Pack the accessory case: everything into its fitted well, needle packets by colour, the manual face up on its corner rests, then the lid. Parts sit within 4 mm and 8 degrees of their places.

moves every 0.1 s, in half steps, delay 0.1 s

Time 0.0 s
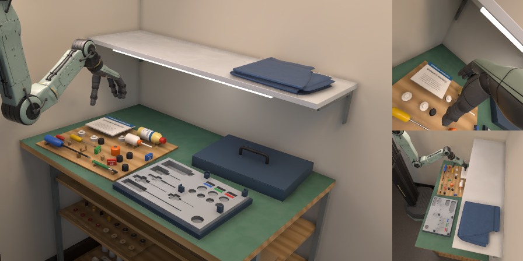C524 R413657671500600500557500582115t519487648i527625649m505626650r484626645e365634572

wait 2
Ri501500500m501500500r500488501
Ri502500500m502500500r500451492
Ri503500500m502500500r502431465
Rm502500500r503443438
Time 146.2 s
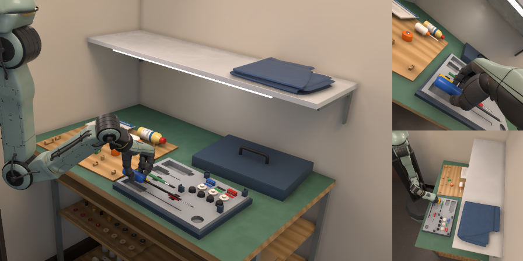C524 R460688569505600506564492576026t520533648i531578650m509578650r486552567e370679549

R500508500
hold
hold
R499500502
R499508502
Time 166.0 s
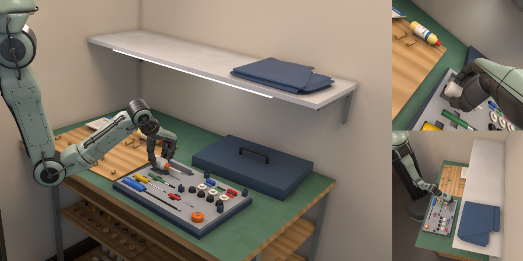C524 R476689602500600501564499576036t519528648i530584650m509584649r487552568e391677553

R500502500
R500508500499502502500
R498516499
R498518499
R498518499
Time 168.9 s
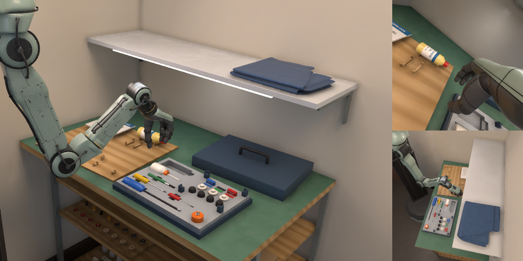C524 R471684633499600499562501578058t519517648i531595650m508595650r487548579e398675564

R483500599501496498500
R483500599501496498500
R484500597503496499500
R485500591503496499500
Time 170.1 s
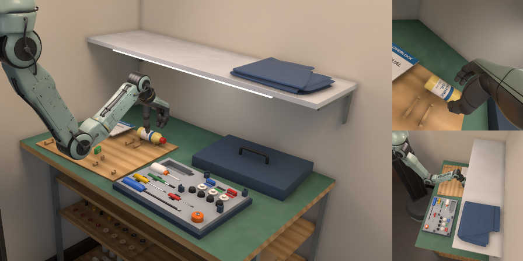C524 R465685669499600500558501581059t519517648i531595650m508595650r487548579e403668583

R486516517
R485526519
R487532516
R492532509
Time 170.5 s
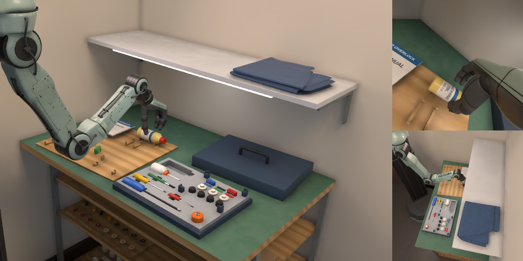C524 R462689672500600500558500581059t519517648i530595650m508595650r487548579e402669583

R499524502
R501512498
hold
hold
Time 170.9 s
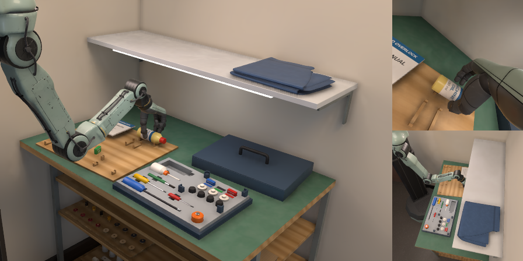C524 R462694673500600500558500581059t519517648i530595650m508595650r487548579e400669582

R500500500
R500502500t500502500i500498500m500498500
R500506500t500505500i500495500m500495500
R500508500t500509500i500492500m500492500
Rt500510500i500495500
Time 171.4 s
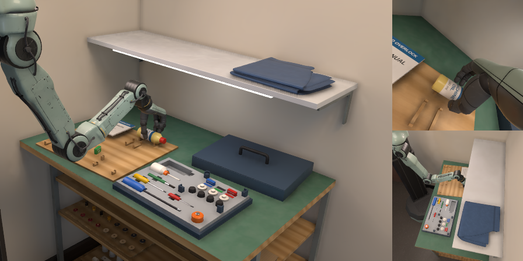C524 R462695673500600500558500581052t519520648i530591650m508592650r487548579e400669582

Rt500503500i500495500m500495500
R500500500t501499500i500499500m500499500
Rt501507499i500495499m500496499r500500499
Rt502517497i499492499m499493498r500500496
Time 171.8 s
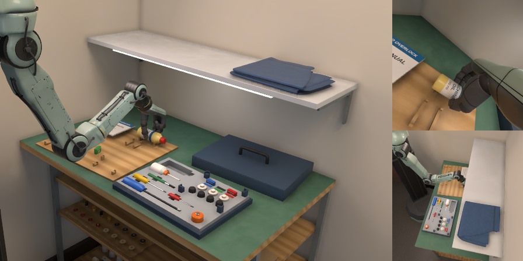C524 R462695673500600500558500581045t519523649i531587650m508587650r487548579e400670582

Rt502523495i499490498m499490497
Ri499490498r500500496
Rt502523495i499488498m500488497r500500497
Rr500500497
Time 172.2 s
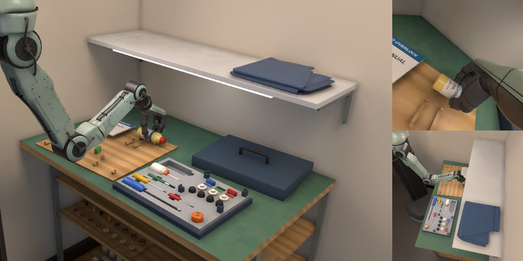C524 R462695673500600500558500581041t519526648i530586650m508586650r487549574e400670582

Rr500501497
R500500500r500501497
R500496500
R501478498t502521496m499490497r500501497
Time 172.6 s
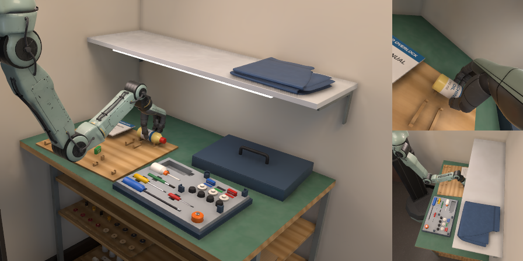C524 R462695673500600500558500581041t519525649i531586650m508586650r487550571e400670582

R503458492t501520496i499490498
R513444473r500501498
R523440451500502500500t501519496i499491498m500491497r500501499
R535458429t501518496
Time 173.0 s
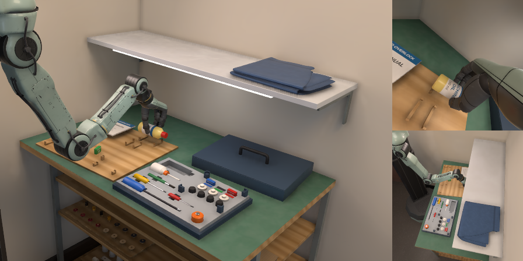C524 R464686669500600501558499581041t519525649i531586650m508586650r487551568e402669583

R542482415497504501500
R542496411m500492497
R542498411500504500500m500492498
R543498409500504500500
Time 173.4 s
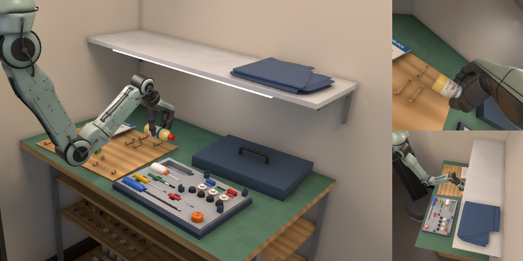C524 R472682651500600500560499580041t519525649i530586650m508586650r487551567e404670576

R545498410
R544500412499504502500
R542500411
R542500411498504499500
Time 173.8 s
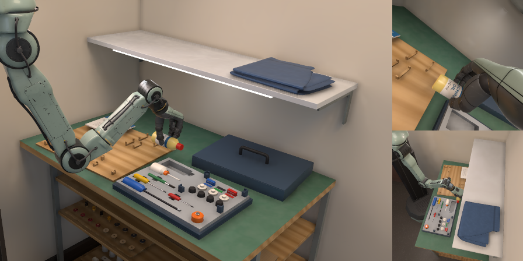C524 R483682628500600501563499578042t519525649i530586650m509586650r487551567e406672566

R544500412498504499500
R541508417
R537518426497502501500
R524528453
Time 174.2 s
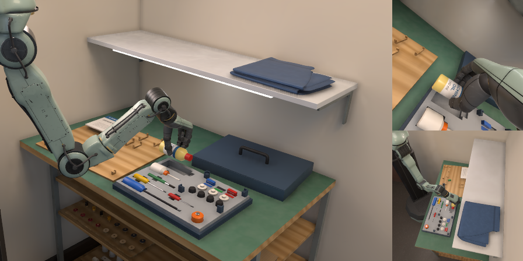C524 R492684610500600500564500577042t519525649i531586650m509586650r487551567e408672560

R510530481500502500500
R501520496
R498508499
hold
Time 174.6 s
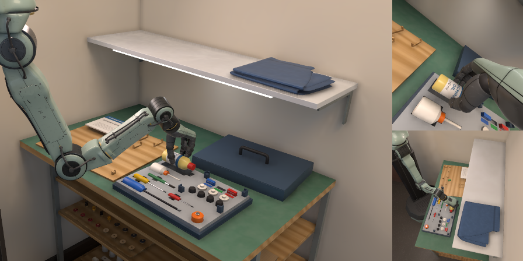C524 R493688607500600501565500576042t519525649i531586650m509586650r487551567e406673558

R500498500
hold
hold
R500508500
R500518500501502503500
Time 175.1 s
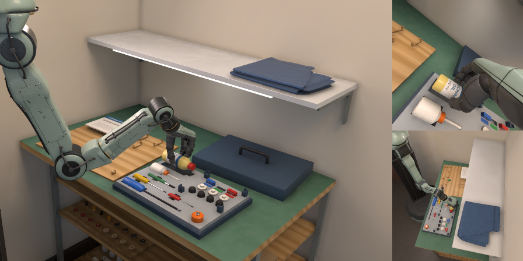C524 R494689607500600500565500576042t519525649i531586650m509586650r487551567e406673558

R500522500502502504500
R502518501
R498512503t503518496
R494504506
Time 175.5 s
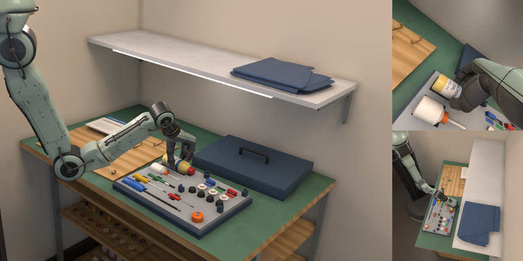C524 R494693608498600501565500576042t519525649i530586650m509586650r487551567e405674558

R495502504
R497504501
R500504500
hold
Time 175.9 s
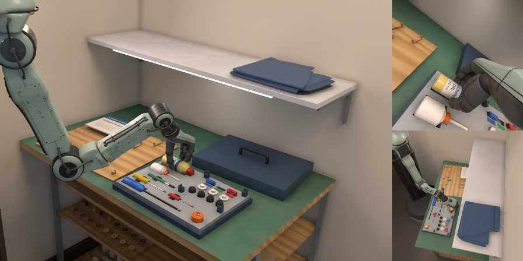C524 R493694608498600501566500576042t519525649i530586650m509586650r487551567e404674558

hold
hold
R497504501t501509499i500496499m500496499
R497508501t499500500i500499500m500499500
Rt500499500i500501500m500501500
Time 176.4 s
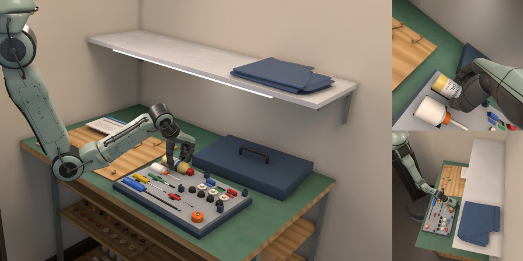C524 R493695608498600501566500576042t519524649i531586650m509586650r487551567e404674557

hold
R500500500t500499500i500502500m500502500
Rt500498500i500502500m500502500
Rt500495500i500505500m500505500r500500501
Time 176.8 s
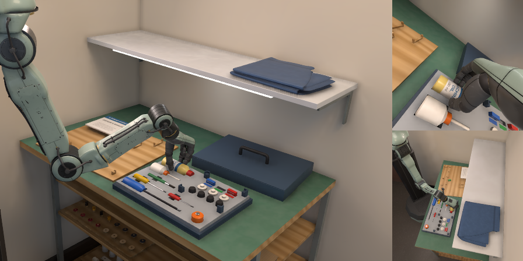C524 R493695608498600501565500576044t519524649i531587650m509587650r487551567e403674557

Ri500505500m500505500r500498506
Rt501498500r500499506
Ri500501500r500499507
R500494500r500499506
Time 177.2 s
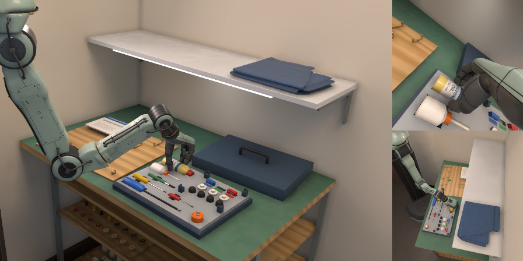C524 R493695608498600501565500576053t519520649i531592650m509592650r487550572e404674557

R500480500r500499505e502482501
R500464500r500499503e502464501
R500452500e503456499
R500452500e504458501
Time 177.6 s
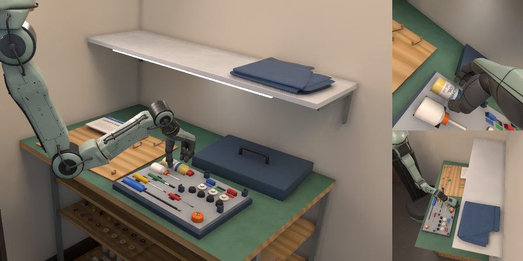C524 R493689608498600501565500576054t520520649i531592650m509593650r487548579e404668558

R500458500e502460501
R500460500e500460500
R500458500e500460500
R500460500e500460500
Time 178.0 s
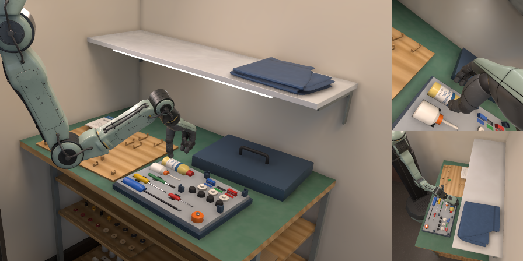C524 R493681608498600501565500576054t520520649i531592650m509593650r487548579e404661558

R500462500e500460500
R500464500e498460499
R500472500e497460498
R500486500e495476497
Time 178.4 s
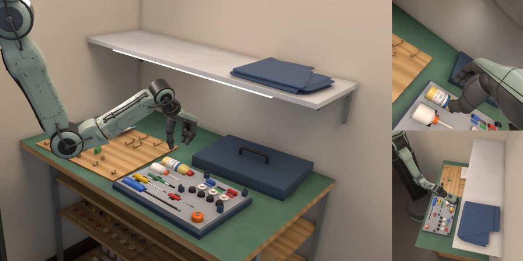C524 R493672608498600501565500576054t520520649i531592650m509593650r487548579e404652558

hold
hold
hold
hold
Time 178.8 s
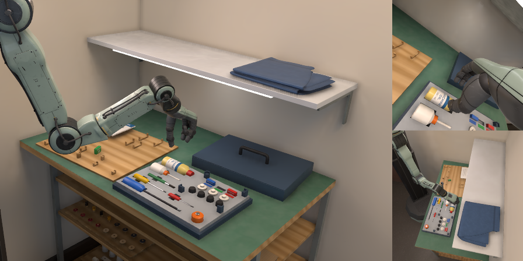C524 R493670608498600501565500576054t520520649i531592650m509593650r487548579e404649558

R479502506502508501500t500501500i500498500m499499500
R457506515503518502500t500505500i500495500m499495500
R432510522504526501500t500508500i500492500m500492500
R416512529504532501500t500510500i500490500m500490500
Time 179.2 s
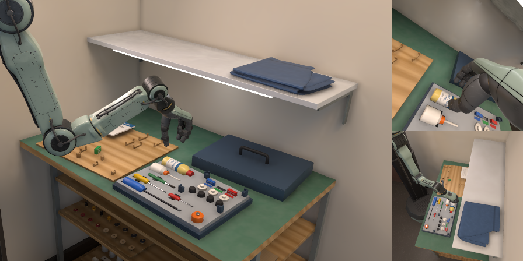C524 R487671610498600503572499569047t520523649i531589650m508589650r487548579e399650557

R410514531504536501500t500511500i500494500m500489500
R410512531504536501500t500504500i500494500m500495500
R411514530503534502500t500503500i500496500m500496500
R414514529505534503500t500502499i500497499m500498499
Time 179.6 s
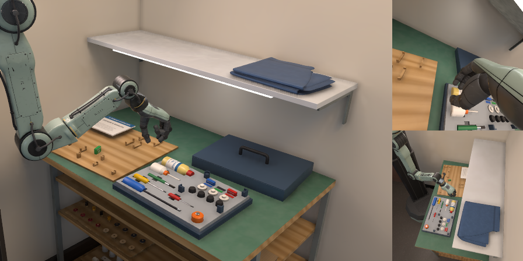C524 R467674617499600507588498547027t520533649i531580650m508579650r487548579e380654552

R418514530506532502500t500501500i500498500m500499500
R418514530506532502500t500501500i500499500m500499500
R421512529505530503500t500506499i500496499m500497499r500500499
R425512527503530502500t500501500i500499500m500499500r500500501
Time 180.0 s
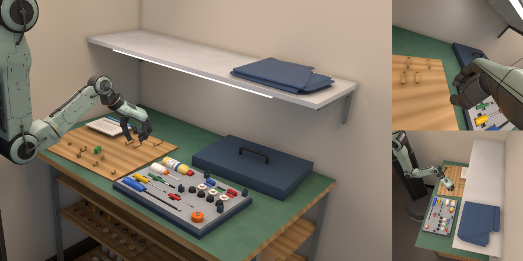C524 R448677624501599511597497523023t520534649i531577650m508577650r487548579e371654544

R425512527503530502500i500501500m500501500r500500501
R422514527504530505500
R419514528504530505500
R418512530505532503500
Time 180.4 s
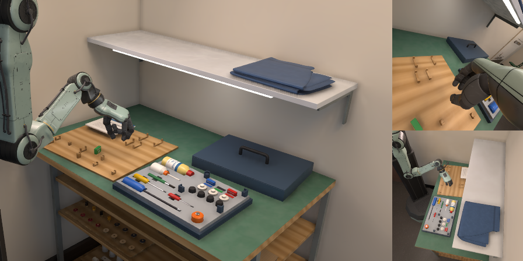C524 R431680630503599514600497500022t520535649i531577650m508577650r487548580e372654541

R414514532504534505500
R414522532504534505500
R420530531504532505500
R442536522501522506500
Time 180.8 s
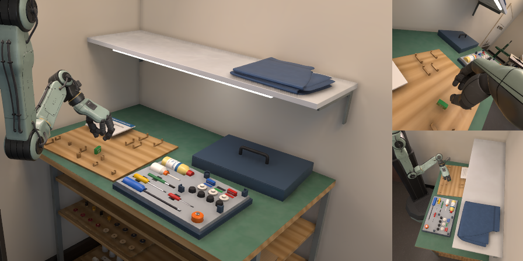C524 R413684637507598517597498474023t520535649i531577650m508577650r487548580e374654548

R472540510499510504500
R493528503
R500512500
hold
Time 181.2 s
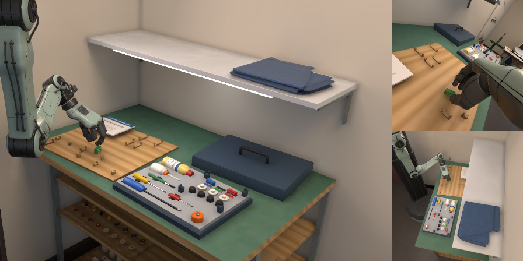C524 R407690639507598517594499467023t520535649i531577650m508577650r487548580e374654551

hold
hold
R508514506
R518528509
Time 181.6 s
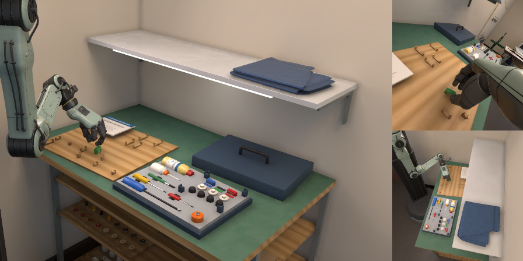C524 R407691639506598517594500467023t520535649i531577650m508577650r487548580e374654551

R514534507
R505530503
R502518501
hold
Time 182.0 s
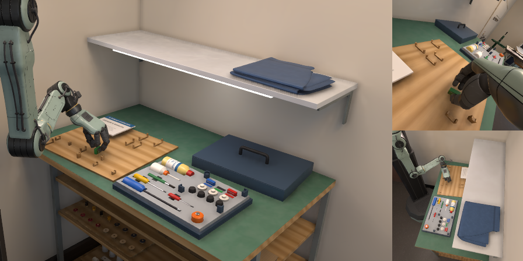C524 R410697640506598517594500467023t520535649i531577650m508577650r487548580e374654552

hold
R500504500t500501500i500499500m500499500
R500508500t500505500i500496500m500496500
R500508500i500496500m500496500
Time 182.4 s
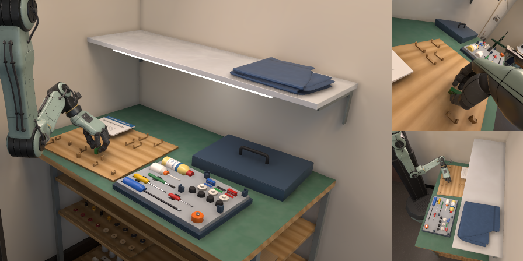C524 R410698641506598517594500467021t520536649i531576650m508577650r487548580e374654552

Rt500504500i500495500m500496500
Rt500504500i500495500m500496500
Rt500504500i500495500m500496500
Rt500504500i500495500m500495500
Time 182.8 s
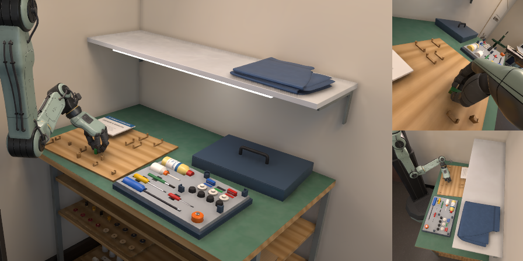C524 R410699641506598517594500467010t520541649i531570650m508571650r487548580e374654552

R500498500t500502500i500499500m500499500
R498496499t500506498i499498499m500499499r500500498
R500492500t501510496i499497498m500497498r500500496
R501476498t501510497i499496498m500496498
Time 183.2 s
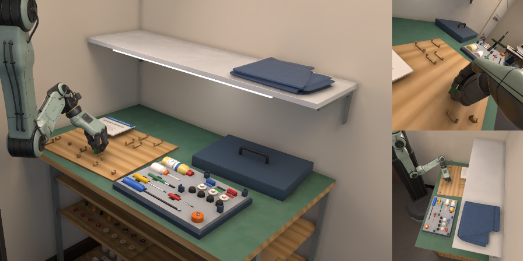C524 R410698640506598517594500467009t520542649i531569650m508571650r487548579e374654552

R505456496500498500500t501510497i499494498m500495498r500500496
R522434488500494500500r500500497
R544426477498488499500r500500497
R570446463498480496500r500501497
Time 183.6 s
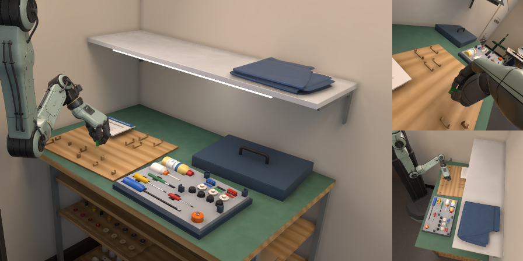C524 R415685638505598517596500472007t520543648i531569650m509570650r487548574e375654550

R589474453497476493500
R590492451497476493500m499495498r500501497
R584498453498476492500
R582500456498476492500r500501497
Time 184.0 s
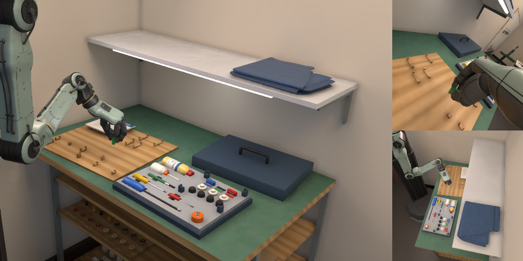C524 R432681629505599516599497488007t520543648i531569650m508570650r487550570e373654543

R578500458498478492500
R576500457498478492500
R575500459498480492500r500502499
R575500459498480492500
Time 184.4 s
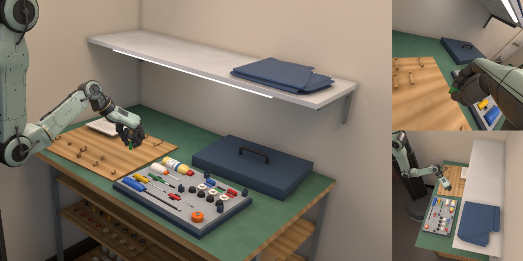C524 R449681619506599515600493506007t520543648i531569650m508570650r487550568e367653538

R575502459500480493500
R574502460499480494500
R574502460497480493500
R580500459497478493500
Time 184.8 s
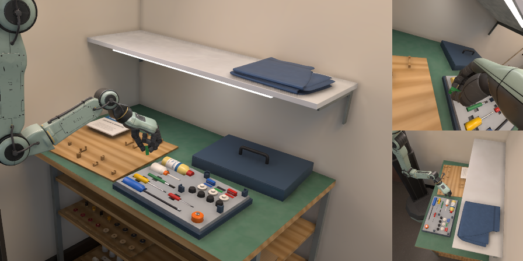C524 R465682610507599515597489522007t520543648i531569650m508570650r487552567e366653541

R585500455498478492500
R588500450498476492500
R592500448497474493500
R596498449497474493500
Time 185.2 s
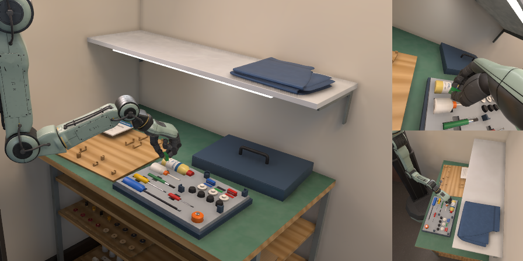C524 R484682600509598515591485540007t520543648i531569650m508570650r487552567e373654548

R596500449497474493500
R595500448496474492500
R595498448496474492500
R595498448497474493500
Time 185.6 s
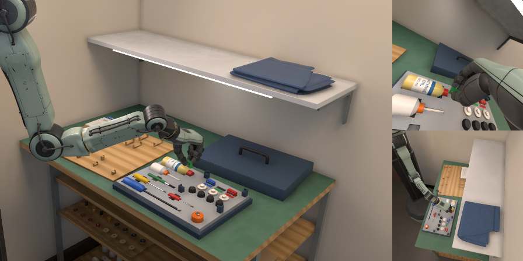C524 R505682589511598515580483558007t520543648i531569650m508570650r487552567e392652550

R595500448497474493500
R591508450497476493500
R583516454497478493500
R561526466498482496500
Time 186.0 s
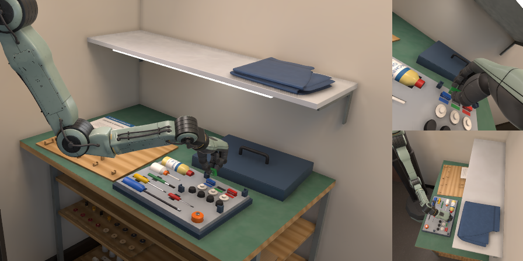C524 R526683577512598516566480572007t520543648i531569650m508570650r487552567e415645547

R531536482
R508534496499498497500
R500516500
hold
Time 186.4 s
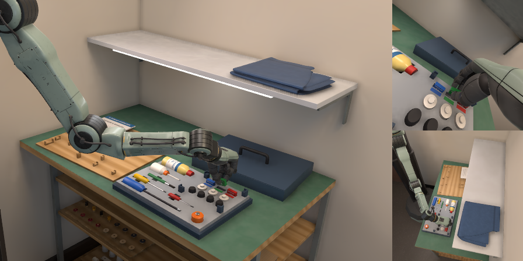C524 R532690574512598516561480577007t520543648i531569650m508570650r487552567e425640544

R500500500
hold
hold
hold
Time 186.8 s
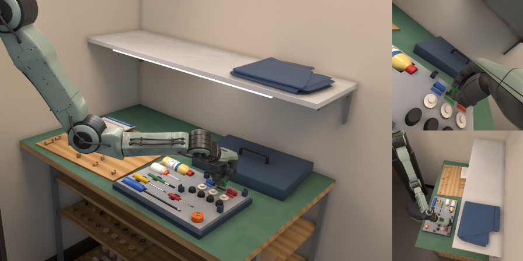C524 R532690574513598516561480577007t520543648i531569650m508570650r487552567e425640544

R499508502498504499500
R497516501498508499500
R497516501500506500500
R497512501
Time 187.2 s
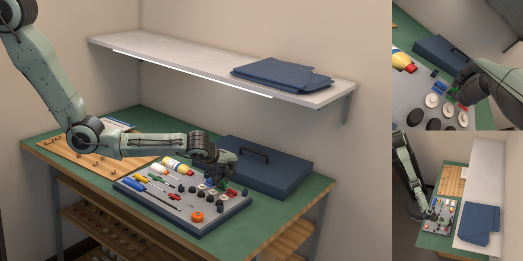C524 R532692574514598515563480575007t520543648i531569650m508570650r487552567e423641545

R494508501
R493502500
R497500501498502506500
R504502501497502515500
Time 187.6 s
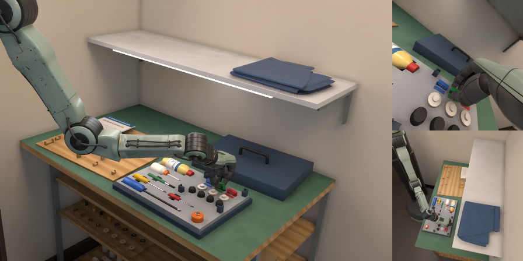C524 R531693574512598515565481574007t520543648i531569650m508570649r487552567e423642545

R506502502498502518500
R506502502498502518500
R506502502498500518500
R506504502495500518500
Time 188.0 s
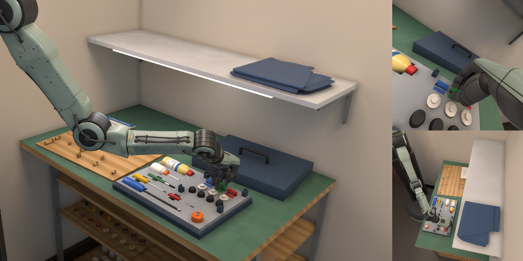C524 R532694574500599513567490573007t519543648i531569650m508570650r487552567e428638545

R507504500495502518500
R506504502496502517500
R504502501499500509500
hold
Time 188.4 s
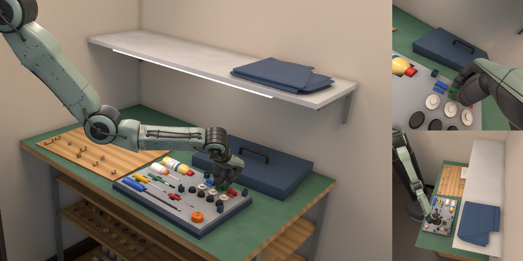C524 R533695574488599510568501573007t520543648i531569650m508570650r487552567e437633546

hold
hold
R502502501t501507498i499496499m500496498
R502504501t500502500i500499500m500499500
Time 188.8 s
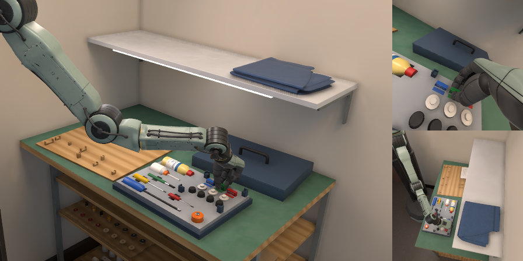C524 R533695574488599511568500573008t520543648i531569650m508570650r487552567e438632546

Rt500499500i500501500m500501500
hold
Rt500500499m500502500
Rt500499500i500501500m500502500
